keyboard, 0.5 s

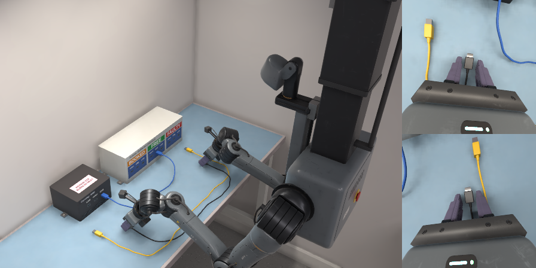R 57 1255 1639, -44 85 31, 58 0 82, 34. L -228 1254 1240, -43 84 32, 59 0 80, 34. Base. Camera 1274, 2 56 83, 100 -3 0

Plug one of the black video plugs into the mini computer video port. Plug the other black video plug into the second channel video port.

R> f1 x34 L> f1 x34
